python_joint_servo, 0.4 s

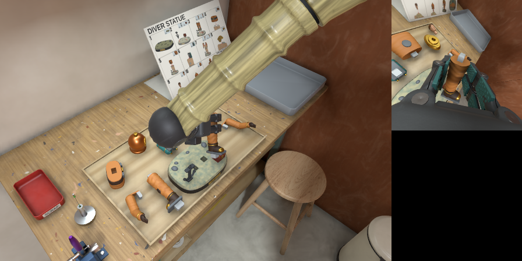R joints 133 2 36 104 104 88 128, 721 -117 180, 17 -78 -60, -85 -43 31, 37. Torso joints 570. Base. Camera 373 309 725, 47 -50 -73, -71 -71 3
arm.servo_j([2.314, 0.041, 0.634, 1.816, 1.817, 1.529, 2.238])
arm.gripper.move(0.037)
torso.move(0.570)
base.move(0.000, 0.000, 0.000)

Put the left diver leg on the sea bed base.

arm.servo_j([2.288, -0.201, 0.532, 1.782, 1.787, 1.659, 2.633])
arm.gripper.move(0.000)
